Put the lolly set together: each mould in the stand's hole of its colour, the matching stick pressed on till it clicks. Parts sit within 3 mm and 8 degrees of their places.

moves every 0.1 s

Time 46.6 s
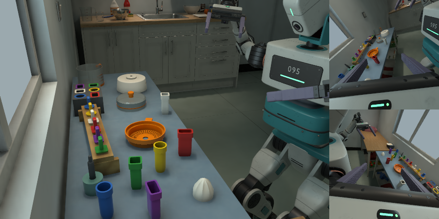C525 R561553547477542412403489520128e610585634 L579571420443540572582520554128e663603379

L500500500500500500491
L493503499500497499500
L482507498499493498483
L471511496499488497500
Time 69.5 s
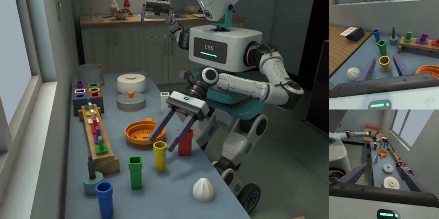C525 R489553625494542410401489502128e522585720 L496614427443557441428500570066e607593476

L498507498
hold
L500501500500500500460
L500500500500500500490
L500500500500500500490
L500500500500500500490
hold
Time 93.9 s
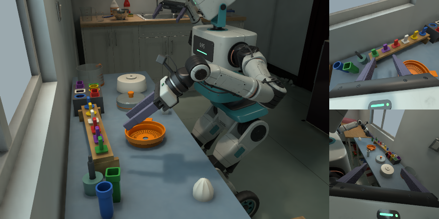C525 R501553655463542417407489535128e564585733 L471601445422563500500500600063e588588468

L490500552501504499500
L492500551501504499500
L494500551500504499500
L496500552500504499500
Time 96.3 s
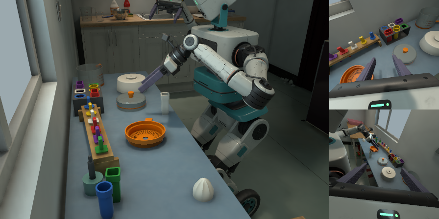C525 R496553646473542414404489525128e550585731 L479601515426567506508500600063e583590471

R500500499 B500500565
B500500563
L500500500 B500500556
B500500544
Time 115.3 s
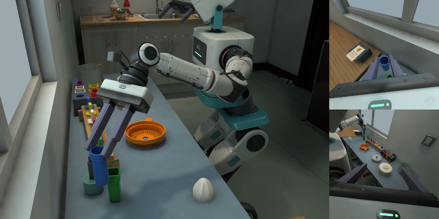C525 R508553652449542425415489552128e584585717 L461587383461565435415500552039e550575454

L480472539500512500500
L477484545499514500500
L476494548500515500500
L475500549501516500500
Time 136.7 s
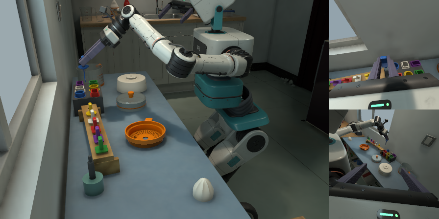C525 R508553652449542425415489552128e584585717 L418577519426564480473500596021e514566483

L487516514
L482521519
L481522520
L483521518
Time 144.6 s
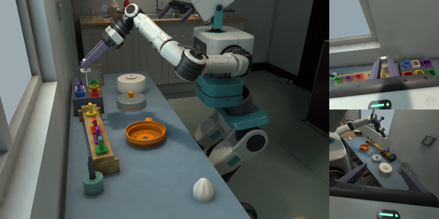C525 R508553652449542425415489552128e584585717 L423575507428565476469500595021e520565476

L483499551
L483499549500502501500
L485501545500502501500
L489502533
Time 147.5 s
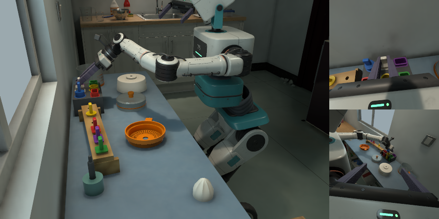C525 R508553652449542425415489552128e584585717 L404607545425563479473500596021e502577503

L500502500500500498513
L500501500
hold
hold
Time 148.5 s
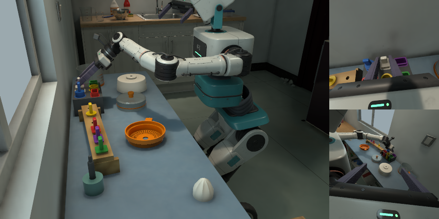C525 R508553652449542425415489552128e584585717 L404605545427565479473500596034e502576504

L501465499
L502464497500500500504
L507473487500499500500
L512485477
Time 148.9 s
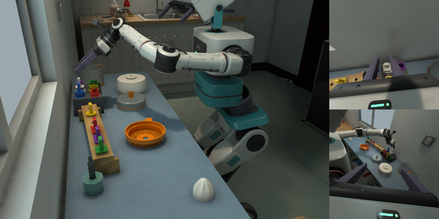C525 R508553652449542425415489552128e584585717 L405591543427565479473500596038e503569504

L517494465500499500500
L521498459500498500504
L524500456
L524501455500498499500
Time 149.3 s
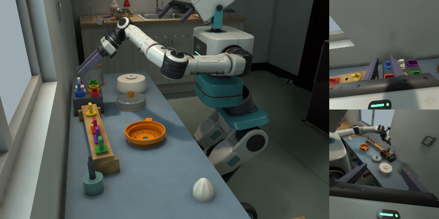C525 R508553652449542425415489552128e584585717 L414589526427564478471500596042e510570487

L524501455500498499500
L523501456500498499504
L523501455500497499500e529503468
L523504456e532503469
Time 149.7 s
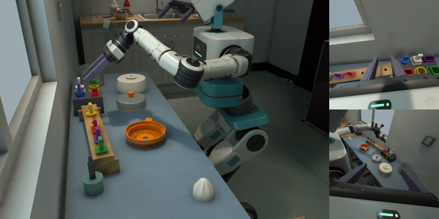C525 R508553652449542425415489552128e584585717 L425590506428565475468500595046e522572472

L520515462500498500500
L516526470
L509528482500499499500
L504523493
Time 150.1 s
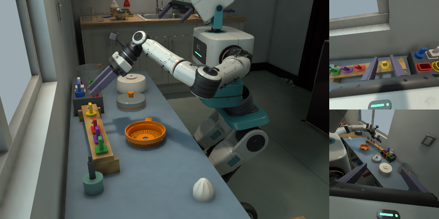C525 R508553652449542425415489552128e584585717 L432599493429565474466500594046e533577462

L501513499
L500504500
hold
hold
L497508499
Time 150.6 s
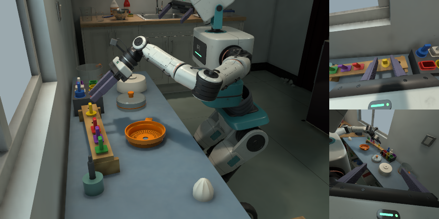C525 R508553652449542425415489552128e584585717 L432602492429565474466500594046e534579462

L495516498
L494521498
L494522498500500500460
L495520498500500500460
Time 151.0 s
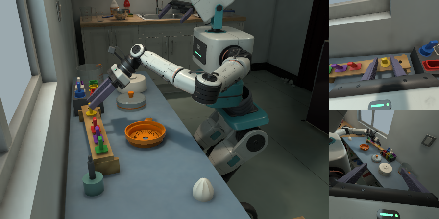C525 R508553652449542425415489552128e584585717 L430610491429565474466500594046e534582462

L496515498500500500460
L498508499
L499502500500500500468
hold
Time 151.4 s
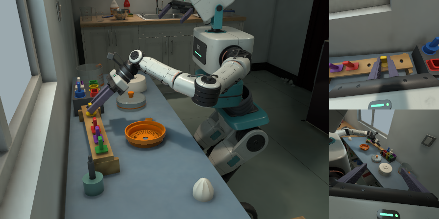C525 R508553652449542425415489552128e584585717 L428615491429565474466500594021e534584462

hold
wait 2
L500487500
L500472500
Re500500500 L500459500e496481502
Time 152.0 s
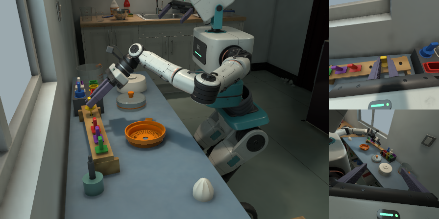C525 R508553652449542425415489552128e584585717 L429606491429566474466500594021e533582463

L500452501e496477503
L500449504
L500450510
L500455521500501501500
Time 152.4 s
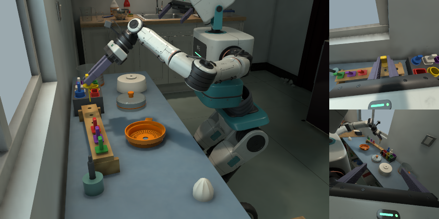C525 R508553652449542425415489552128e584585717 L428584494429565474466500594021e529572466

L501464533500502501500
L501477543500502500500
L501489549500502500500
L501496552500502500500
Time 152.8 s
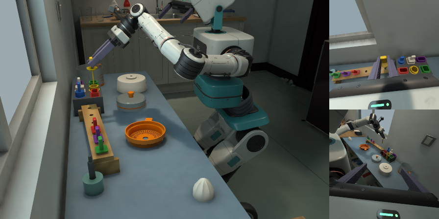C525 R508553652449542425415489552128e584585717 L429576514428565476469500595021e521565475

L501499552500503500500
L501500550500503500500
L501501545500502500500
L501503533500502500500
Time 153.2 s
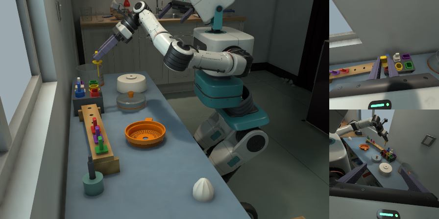C525 R508553652449542425415489552128e584585717 L430576535427565479472500596021e512562487

L500504520
L500502508
L500501502
hold
hold
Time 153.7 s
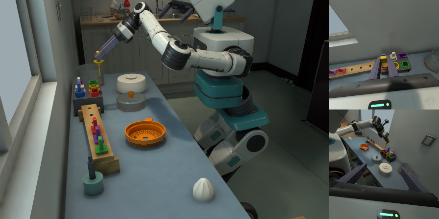C525 R508553652449542425415489552128e584585717 L430577538427565479473500596021e510562490

L493508507
L486516514
L482520519
L482521520
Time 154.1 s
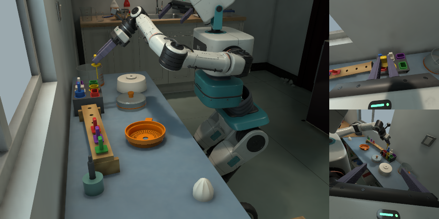C525 R508553652449542425415489552128e584585717 L424582543427566479473500596021e507564495

L483521518
L486522514
L493525508
L498530502
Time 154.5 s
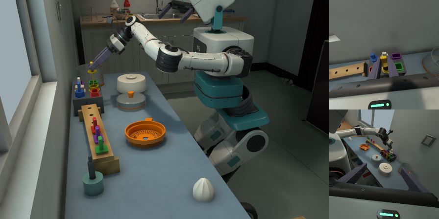C525 R508553652449542425415489552128e584585717 L419593549427565479473500596021e504568501

L500530500
L500528500
L500521500
L500517500
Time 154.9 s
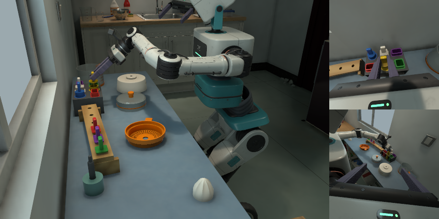C525 R508553652449542425415489552128e584585717 L419603550426564479473500596021e504574499

L500515500
L500513500
L500513500
L500513500
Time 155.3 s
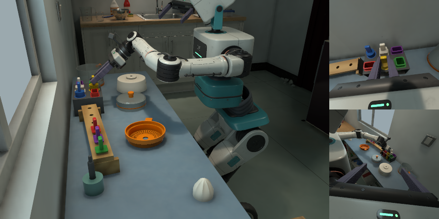C525 R508553652449542425415489552128e584585717 L419607550426564479473500596021e504576499

hold
L500509500
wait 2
L500505500
L500502500500500499513
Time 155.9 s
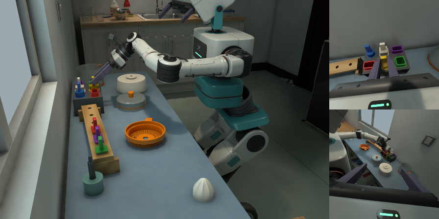C525 R508553652449542425415489552128e584585717 L419608549426564479473500596021e504577498

L500501500
hold
hold
hold
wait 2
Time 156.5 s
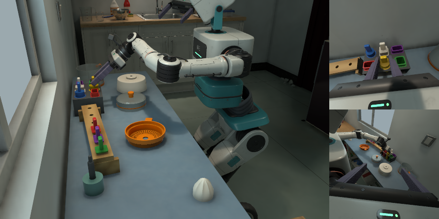C525 R508553652449542425415489552128e584585717 L419608549427565479473500596034e504577498

hold
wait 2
L500485500
L500470500500500500503
L501462499
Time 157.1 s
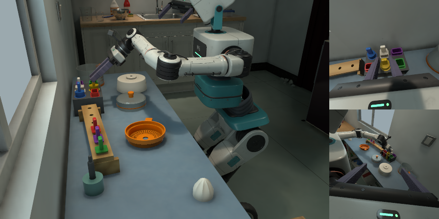C525 R508553652449542425415489552128e584585717 L419602549427565479473500596034e504573499

L502463495500500500504e503477499
L505473483e507483488
L508486468500499500504e511496476
L511496457e517503465
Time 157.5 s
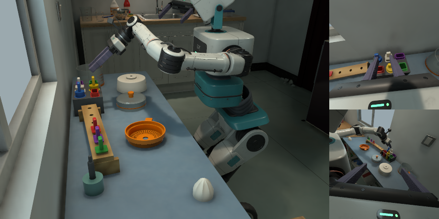C525 R508553652449542425415489552128e584585717 L421590542427565479473500596041e507567494

L513499450500499500500
L515500448
L515501447500498499504
L514501447
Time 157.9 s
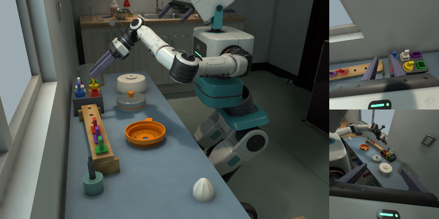C525 R508553652449542425415489552128e584585717 L427589519427565478471500596045e518570477

L514500448500498500500
L515500448
L515500448500499499500
L514501447500498499500
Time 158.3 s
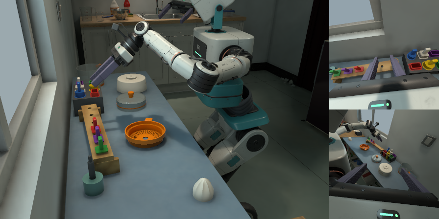C525 R508553652449542425415489552128e584585717 L434590496428565477469500595045e533573463

L514500447
L515500448500499500500
L515502449500498500500e536502484
L513513453
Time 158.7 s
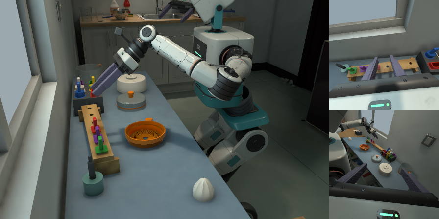C525 R508553652449542425415489552128e584585717 L440590473428565475467500594045e549575455

L510524461
L506528476
L503525491
L501515499
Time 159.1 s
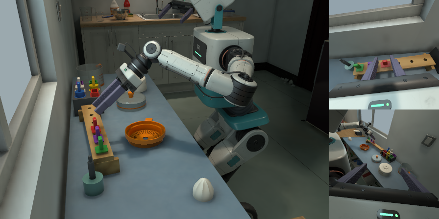C525 R508553652449542425415489552128e584585717 L443601461428565475467500594045e558579452

L500505499500499500500
hold
hold
L497508500
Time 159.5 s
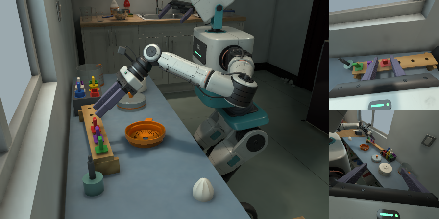C525 R508553652449542425415489552128e584585717 L443602461429565474466500594045e558579452

L495516499
L494522498
L494521497500500500460
L494519498500500500460
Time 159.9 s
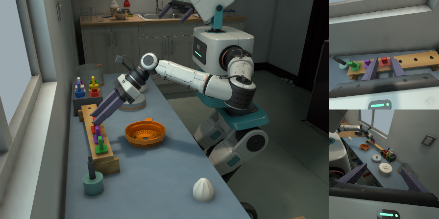C525 R508553652449542425415489552128e584585717 L441610460429565474466500594045e558582452

L495515499500500500460
L498509499
hold
L500500500
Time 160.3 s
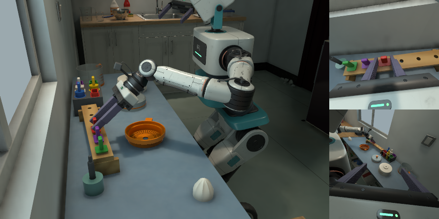C525 R508553652449542425415489552128e584585717 L440615460429565474466500594045e557583452

hold
hold
L500500500500500500474
hold
hold
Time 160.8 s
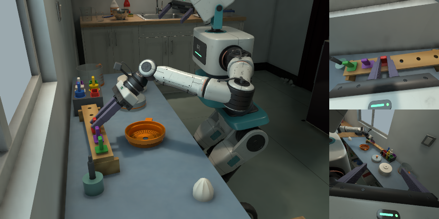C525 R508553652449542425415489552128e584585717 L440615460429565474466500594021e557583452

L500485500
L500470500
L500457500
Re500500500 L500450501e490483503
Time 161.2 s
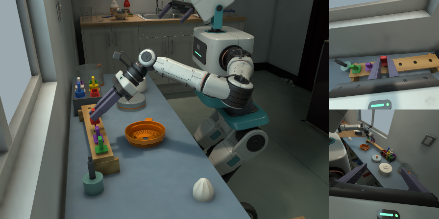C525 R508553652449542425415489552128e584585717 L439603460429565474466500594021e555580452

L500447506
L499448513
L497457525499501500500
L496467538
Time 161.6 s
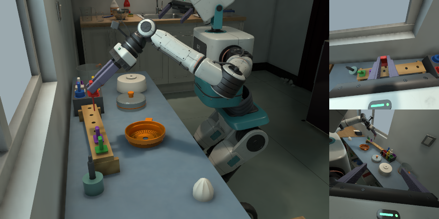C525 R508553652449542425415489552128e584585717 L439581466429565475467500594021e547572455

L496480548500501500500
L495491552500502500500
L494498553500502500500
L494500554500502500500e475491517
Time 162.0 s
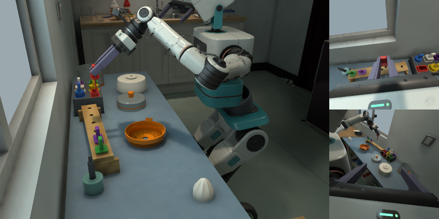C525 R508553652449542425415489552128e584585717 L437576488428565476469500595021e535568462

L495500555500502500500e475491519
L495500554501502500500e474492522
L495501552501502500500e475491524
L496500548500502500500
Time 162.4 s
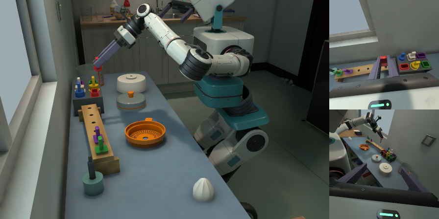C525 R508553652449542425415489552128e584585717 L435576512427565478471500596021e524564472

L497502536500502501500
L498504521
L499503509
hold
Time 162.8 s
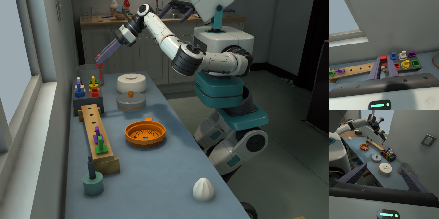C525 R508553652449542425415489552128e584585717 L434577523426565479473500596021e519562478

hold
hold
L493508507
L486516514
